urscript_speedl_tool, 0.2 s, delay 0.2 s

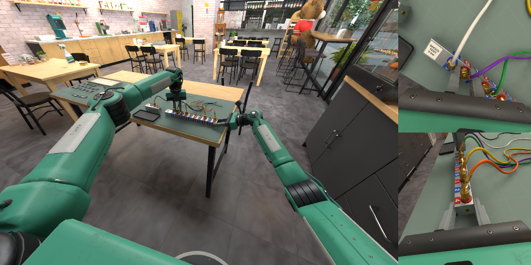R 99 448 624, -86 38 34, 37 0 93, 35. L -131 419 723, 0 100 -1, 99 0 14, 18. Camera 468, 0 64 77, 100 0 0

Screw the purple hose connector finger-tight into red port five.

speedl(in_tool([0.000, 0.000, 0.000, 0.00, 0.00, 0.00]), a=5) # right
rq_move(198) # right
speedl(in_tool([0.000, 0.000, 0.000, 0.02, 0.00, 2.02]), a=5) # left
rq_move(236) # left
